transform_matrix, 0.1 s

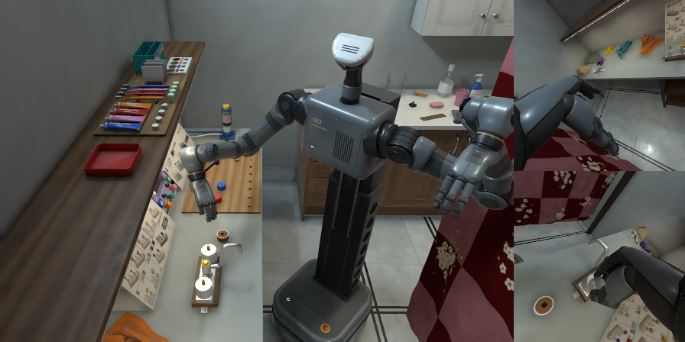R 506 -242 202, 0 0 -100, 40 92 0, 23, tips 17 27 123, 25 67 124, 6 66 124, -13 42 57. L 266 441 545, 0 0 -100, -100 0 0, 96, tips 17 13 122, 29 -106 123, 6 -107 125, -18 -107 121. Base. Camera 1124 593 1158, -58 -56 -60, -69 72 0
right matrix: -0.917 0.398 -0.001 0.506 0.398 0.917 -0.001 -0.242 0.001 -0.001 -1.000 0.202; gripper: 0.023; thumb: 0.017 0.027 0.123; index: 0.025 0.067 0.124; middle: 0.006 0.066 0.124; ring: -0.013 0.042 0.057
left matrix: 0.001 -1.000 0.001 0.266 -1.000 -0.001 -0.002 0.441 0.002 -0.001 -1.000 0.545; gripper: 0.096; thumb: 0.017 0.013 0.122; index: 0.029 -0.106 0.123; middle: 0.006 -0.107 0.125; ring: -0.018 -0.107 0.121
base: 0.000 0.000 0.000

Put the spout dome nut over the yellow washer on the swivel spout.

right matrix: -0.943 0.333 0.008 0.547 0.333 0.943 0.008 -0.208 -0.004 0.010 -1.000 0.205; gripper: 0.008; thumb: 0.019 0.051 0.115; index: 0.024 0.054 0.121; middle: 0.006 0.055 0.120; ring: -0.013 0.041 0.058
left matrix: 0.001 -1.000 0.000 0.266 -1.000 -0.001 -0.003 0.441 0.003 0.000 -1.000 0.545
